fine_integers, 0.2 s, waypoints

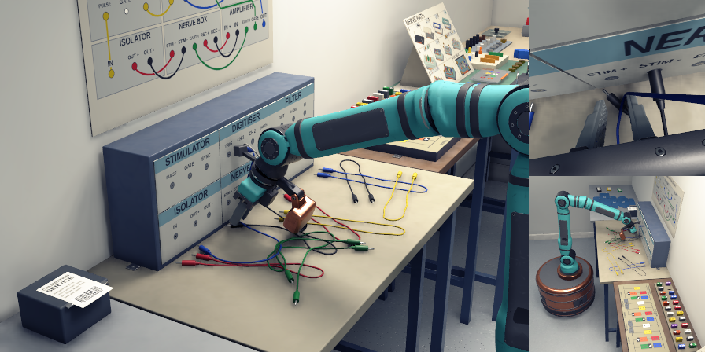R 720 112 29, 49 14 -86, 29 -96 0, 27. Camera -421 1144 760, 66 -65 -38, -70 -71 -2
71980,11189,2919,-29283,-4357,-8026,2688

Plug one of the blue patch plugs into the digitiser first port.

72087,11334,1625,-29248,-4416,-7833,2631
